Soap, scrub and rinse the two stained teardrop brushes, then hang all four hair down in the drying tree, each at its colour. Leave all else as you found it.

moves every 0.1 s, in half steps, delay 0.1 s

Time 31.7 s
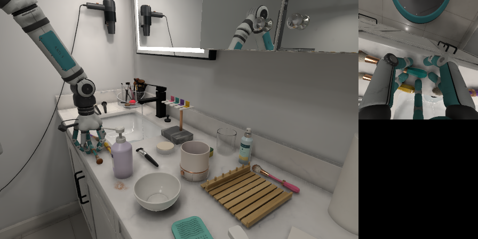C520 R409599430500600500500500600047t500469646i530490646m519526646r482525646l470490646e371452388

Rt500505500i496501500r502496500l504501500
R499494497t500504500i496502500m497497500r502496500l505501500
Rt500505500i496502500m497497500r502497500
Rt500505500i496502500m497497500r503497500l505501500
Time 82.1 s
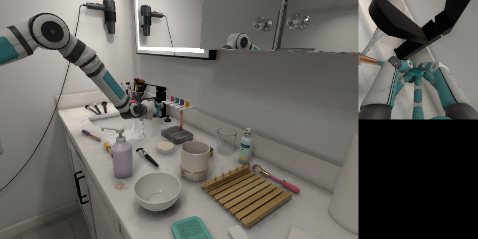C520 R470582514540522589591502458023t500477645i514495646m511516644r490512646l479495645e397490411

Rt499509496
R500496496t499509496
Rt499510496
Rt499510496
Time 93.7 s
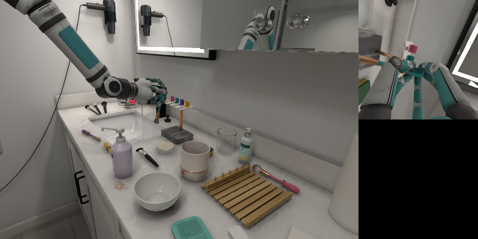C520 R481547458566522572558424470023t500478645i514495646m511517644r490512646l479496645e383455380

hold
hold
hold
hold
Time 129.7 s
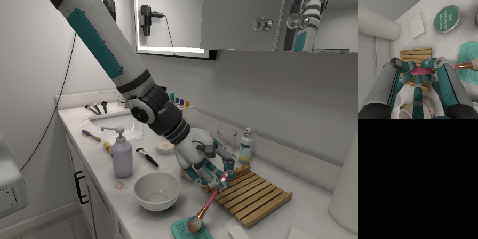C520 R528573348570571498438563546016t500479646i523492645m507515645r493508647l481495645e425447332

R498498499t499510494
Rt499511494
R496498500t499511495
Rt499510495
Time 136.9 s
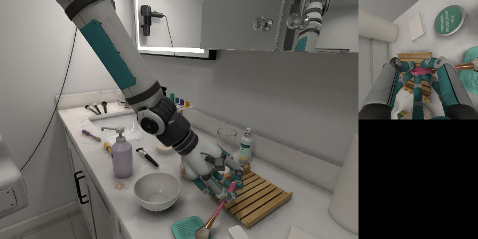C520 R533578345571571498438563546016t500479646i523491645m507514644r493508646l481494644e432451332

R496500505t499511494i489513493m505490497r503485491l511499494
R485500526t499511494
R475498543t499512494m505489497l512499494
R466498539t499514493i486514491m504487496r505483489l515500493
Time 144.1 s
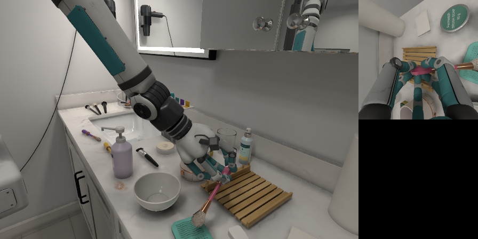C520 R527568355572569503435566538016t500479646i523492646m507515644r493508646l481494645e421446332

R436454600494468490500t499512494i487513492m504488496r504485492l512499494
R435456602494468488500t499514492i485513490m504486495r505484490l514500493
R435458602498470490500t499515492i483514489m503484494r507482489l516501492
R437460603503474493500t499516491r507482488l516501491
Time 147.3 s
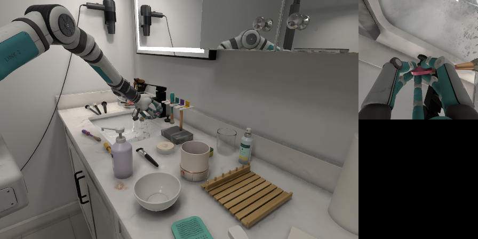C520 R470585506563564544473465590016t500479646i523492645m508515644r493508646l481494644e410486397

R502496496
R503496495
hold
hold
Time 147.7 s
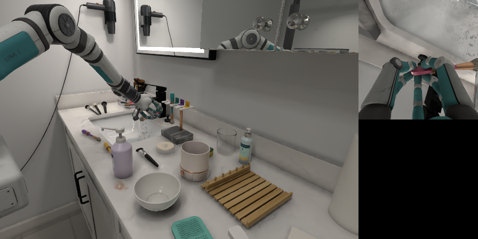C520 R471585506563564544473465590016t500479646i523492646m508515644r493508646l481494645e410486397

hold
hold
Rt499511494m504489497r504487493
Rt499511494
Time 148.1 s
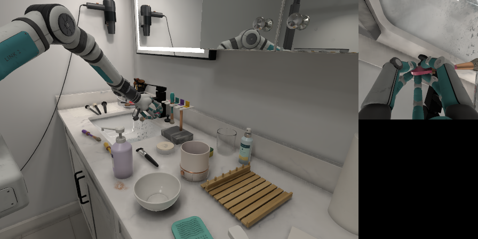C520 R471585506563564544473465590016t500479646i523492646m508515644r493508646l481494645e410486397

Rt499511494
Rt499511494l510499495
Rt499511494
Rt499511494
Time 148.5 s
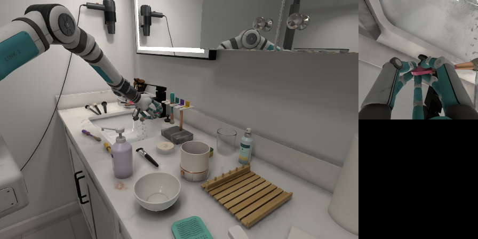C520 R471585506563564544473465590016t500479646i523492646m508515645r493508646l481494644e410486397

Rt499511494
Rt499511494
Rt499511494i488512492
Rt499511494
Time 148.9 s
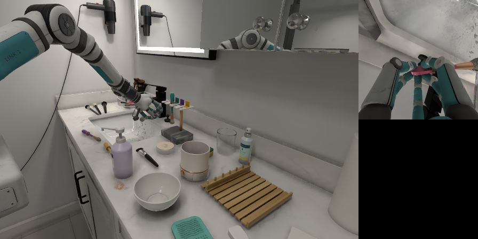C520 R471585506563564544473465590016t500479646i523492646m508515645r493508646l481494644e410486397

Rt499511494
Rt499511494
Rt499511494
Rt499511494
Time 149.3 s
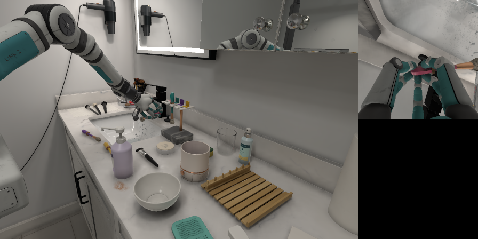C520 R471585506563564544473465590016t500479646i523492645m508515645r493508646l481494644e410486397

Rt499511494
Rt499511494
Rt499511494
Rt499511494
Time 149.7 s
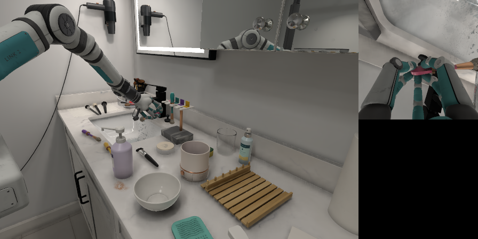C520 R471585506563564544473465590016t500479646i523492645m508515645r493508646l481494644e410486397

Rt499511494
Rt499511494l510499496
Rt499511494
Rt499511494
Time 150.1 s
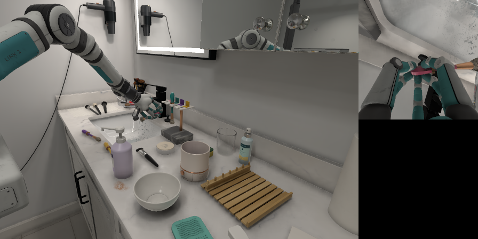C520 R471585506563564544473465590016t500479646i523492645m508515644r493508646l481494645e410486397

Rt499511494
Rt499511494
Rt499511494
Rt499511494
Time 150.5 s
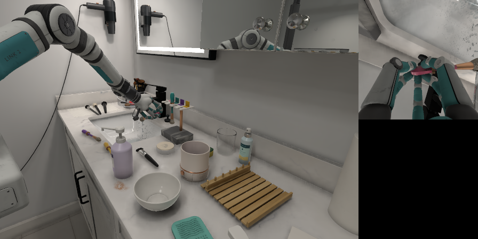C520 R471585506563564544473465590016t500479646i523492645m508515644r493508646l481494645e410486397

Rt499511494
Rt499511494
Rt499511494
Rt499511494
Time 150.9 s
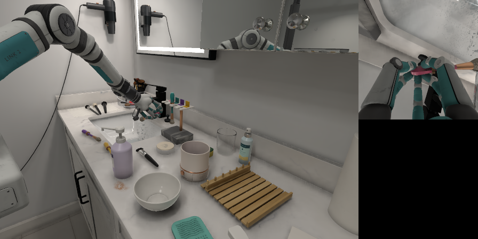C520 R471585506563564544473465590016t500479646i523492645m508515644r493508646l481494645e410486397

Rt499511494
Rt499511494
Rt499511494m504488496
Rt499511494
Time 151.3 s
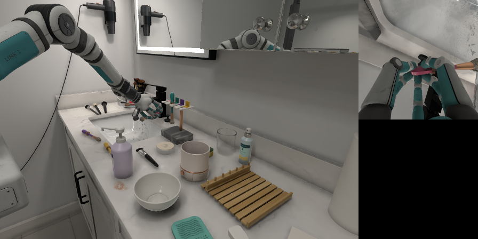C520 R471585506563564544473465590016t500479646i523492645m508515644r493508646l481494645e410486397

Rt499511494
Rt499511494
Rt499511494
Rt499511494
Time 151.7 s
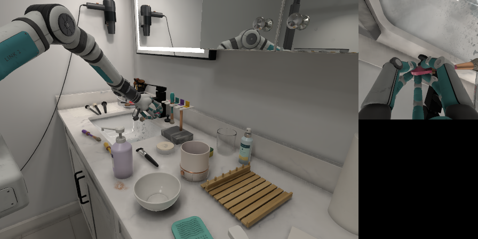C520 R471585506563564544473465590016t500479646i523492645m508515644r493508646l481494645e410486397

Rt499511494
Rt499511494
Rt499511494
Rt499511494
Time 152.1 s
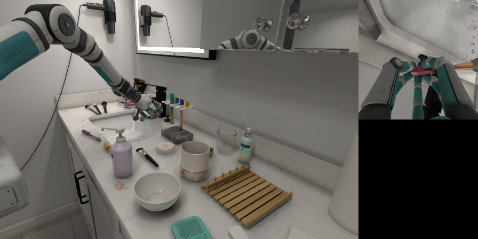C520 R471585506563564544473465590016t500479646i523492645m508515644r493508646l481494645e410486397

Rt499511494
Rt499511494
Rt499511494
Rt499511494
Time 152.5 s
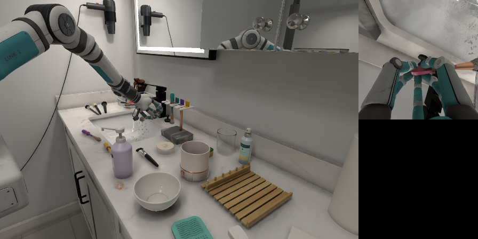C520 R471585506563564544473465590016t500479646i523492645m508515644r493508646l481494645e410486397

Rt499511494
Rt499511494
Rt499511494
Rt499511494
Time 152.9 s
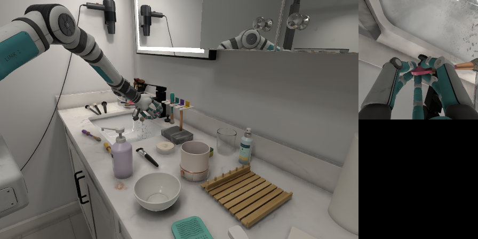C520 R471585506563564544473465590016t500479646i523492645m508515644r493508646l481494645e410486397

Rt499511494
Rt499511494
Rt499511494
Rt499511494
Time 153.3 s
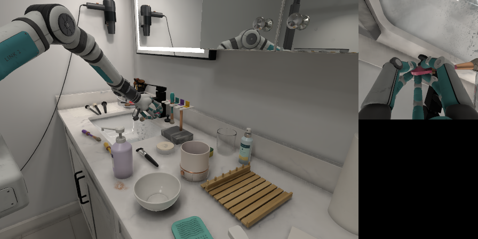C520 R471585506563564544473465590016t500479646i523492645m508515644r493508646l481494645e410486397

Rt499511494
Rt499511494
Rt499511494
Rt499511494
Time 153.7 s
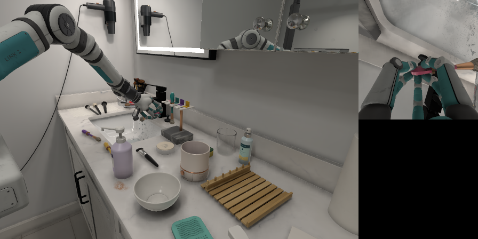C520 R471585506563564544473465590016t500479646i523492645m508515644r493508646l481494645e410486397

Rt499511494
R499494493498498499500t499511494
R494484484494492495500t499511494
R489470468489484486500t499511494
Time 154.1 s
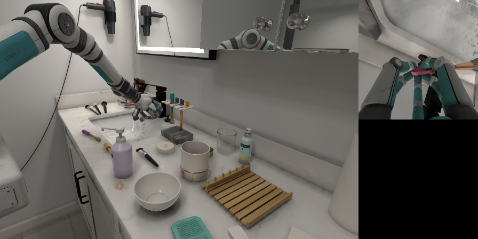C520 R470584505563564544470467590016t500479646i523492645m508515644r493508646l481494645e410484396

R481448447479474474500t499511494
R478430427472466462500t499511494
R479416414469464449500t499512494i486513491m504486495r506485491l511500494
R487412407470466443500t499514493i485513490m504485494r507484489l513501493
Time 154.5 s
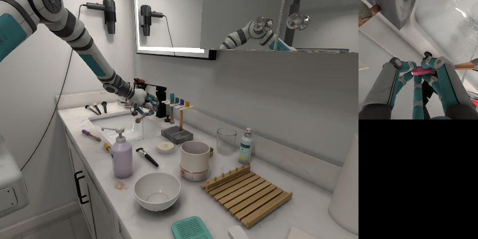C520 R466570491568554549445495583016t500479646i523492645m508515644r493508646l481494645e406469385

R501410407473470440500t498515492i483514489m502483493r508482488l515501492
R518414411479474443500t498515492m503483493
R538426421481478451500t498515492
R548444437483484465500t498515492
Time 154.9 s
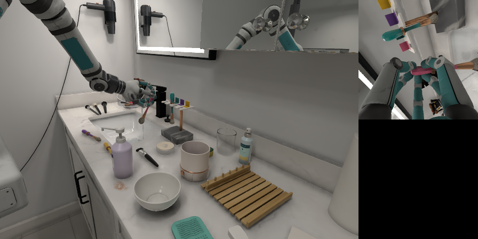C520 R469552473575534556434533568016t500479646i523492645m508514644r494508646l482495644e404456370

R542466458488490479500t498515492
R527480475493496488500t498515492
R512492488t498511494i487513492m504488496r505486492l510499496
Rt499510495i489512493m504489497r504487493l509499497
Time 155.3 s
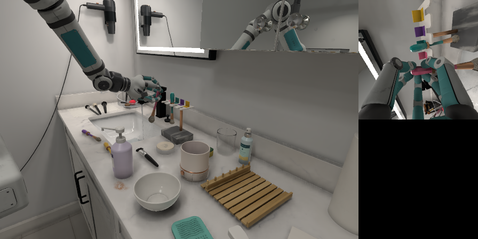C520 R476547467576530558435545562016t500479646i523492645m508515644r493508646l481495644e406453366

Rt499511494l509499496
Rt499511494m504489496r504487492
R503498499t499511495m504488496
R513500506t499511495
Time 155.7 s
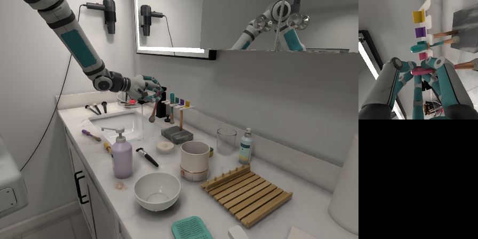C520 R476547467576529558436545562016t500479646i523492645m508515645r493508647l481494645e406453366

R523502513t499511494
R531504519t499511494
R533504523t499511494
R533502523t499511494
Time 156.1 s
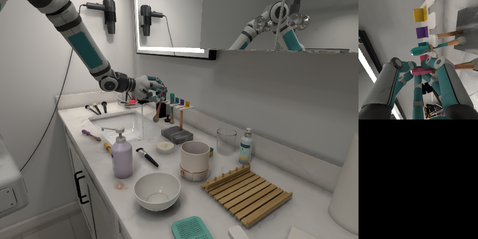C520 R482549472576530557436545562016t500479646i523492645m508515645r493508646l481494645e409456370

R529502518t499511494
R519506511t499511494
R511506505t499511494
R504502500t499511494
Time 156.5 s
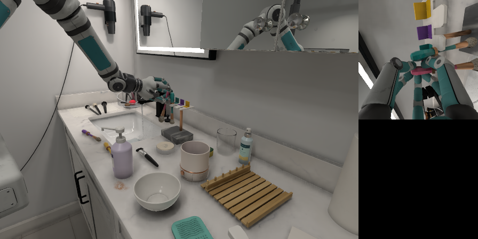C520 R487550475576530558436545562016t500479646i523492645m508515645r493508646l481494645e411459372

Rt499511494
Rt499511494
Rt499511494
Rt499508496i491507495m502493497r503491495l507499497
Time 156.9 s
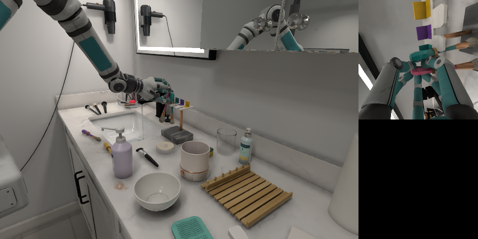C520 R487550475576529558436545562016t500479646i523492645m508515645r493508646l481494645e412459373

Rt500502499i498503499m501498499r501497499l502500499
R501494498t500499500i501500500m501500500r500501500l499500500
R502492496502500501500m501500500
R500490496505500503500t500499500i501500500m501500500r499500499l499499500
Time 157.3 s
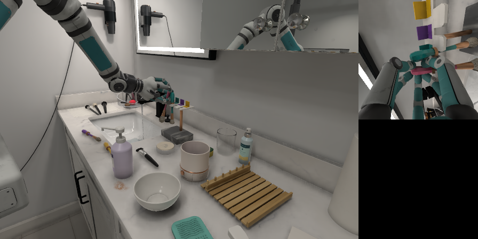C520 R487550476576529558436544562019t500477646i525490646m508516645r493510647l480495645e411459372

R500490496508502506500m501501500r499500500
R502488496509504509500t500497500i503500500m503502500r497502500l497498500
R502488496511504510500t500492500i508499500m508507501r493508500l493497501
R500490496512504508500t500489500i513497500m513512501r490513499l489496501
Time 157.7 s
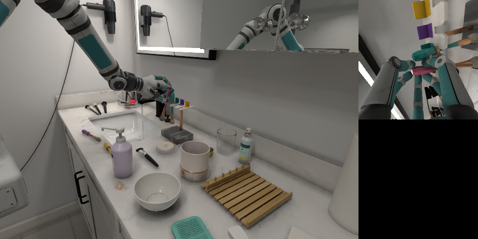C520 R487548475576530558435536567026t500474646i528490646m511519645r491512647l477493645e411458371

R500490496512504508500t500490500i512497500r489516500l488496501
R499490497510504507500i507498500m506507501r491513500l492497501
hold
hold
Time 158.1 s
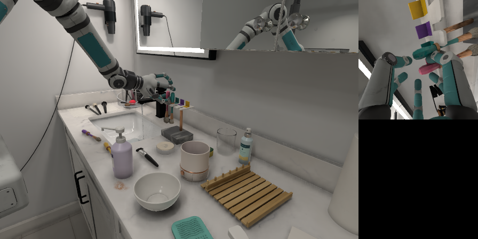C520 R487546475576530558435529570054t500464646i538488646m520529646r480527646l467489646e411457370

hold
Rr500501500
R498492495
R492480489
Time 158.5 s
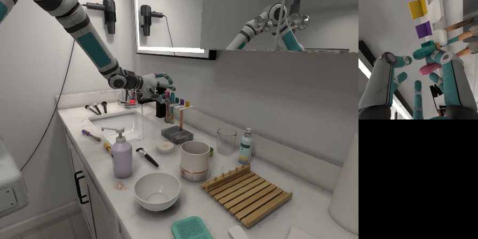C520 R487546475576530558435529570055t500464646i538488646m520529646r479529646l466489647e411457370

R482468482
R470458474
R462460477503504504500t500501500i498501500m500499500l501500500
R455468487510510507500i496501500
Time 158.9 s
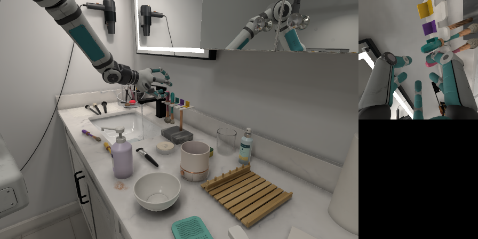C520 R481539471576530558435528571055t500464646i538488646m520529646r479529646l466489647e406452363

R455478514517520515500t500502500m499498500r501498500l502501500
R460482552524532525500i496501500
R463486586521536530500t500502500i496501500r502498500l502501500
R464492607510526529500
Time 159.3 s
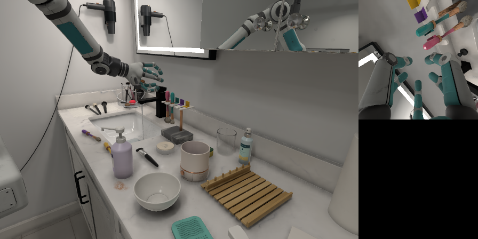C520 R472535481582535546449507586052t500466646i534489646m520527646r480527646l468490646e402455370

R468496618502514528500t500503499i496501499m497496499r503496499l505502498
R471500619502506528500t500500501i500500501m500500501r500500501l501500500
R474504618506502525500t500501500i499501500m499499500r501499500l502501500
R476506615510500525500t500499501i500500501m501501501r499501501l498499501
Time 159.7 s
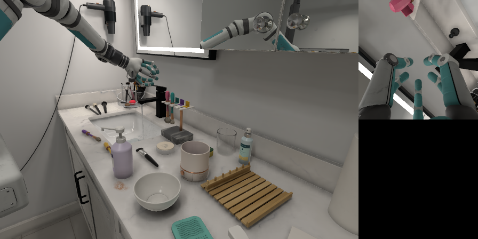C520 R465536507577550541455496589048t500468646i532490646m519526647r481526647l470490646e401470387

R478510609515498525500
R483510600518496522500
R486508580516496517500
R492504554512496512500
